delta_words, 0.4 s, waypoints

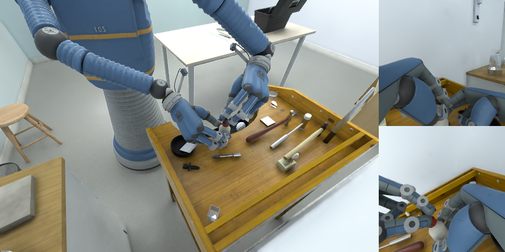R 126 522 459, 86 51 3, 3 0 -100, 37, tips 26 41 198, 42 103 199, 11 104 199, -19 68 91. L 133 442 470, -54 77 -35, -7 37 92, 0, tips 28 -63 197, 41 -83 199, 11 -90 200, -19 -69 90. Camera 826, -1 72 69, 100 1 0

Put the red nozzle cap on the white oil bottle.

R right 0 tipaway 0 close 17t503537490i497483495m499483494r500501500 L left 1 down 1 near 2 tipaway 6 ccw 1 tipright 8 open 34t499519501i501478501m500484500r500505516
